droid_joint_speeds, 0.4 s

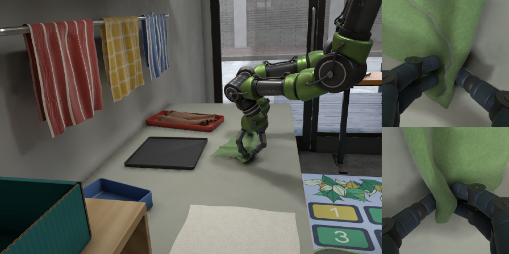R joints -10 9 73 -1 -111 -1, 479 -154 27, 19 3 -98, 97 18 19, 11, tips 0 -15 145, 12 14 147, -12 14 147. L joints -22 8 74 17 -108 34, 441 55 27, 16 3 -99, -97 -18 -16, 12, tips 0 15 145, 12 -14 146, -12 -14 146. Torso joints 748. Base. Camera 161 1120 515, 40 -85 -33, -91 -40 -6

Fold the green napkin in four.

[0.00, 0.00, 0.00, 0.00, 0.00, 0.00, 0.82, 0.000, -0.011, 0.000, 0.000, 0.011, 0.000, 0.000, 0.010, 0.000, 0.00, 0.00, 0.00, 0.00, 0.00, 0.00, 0.81, 0.000, 0.013, 0.000, 0.000, -0.014, 0.000, 0.000, -0.012, 0.000, 0.000, 0.000, 0.000, 0.000]
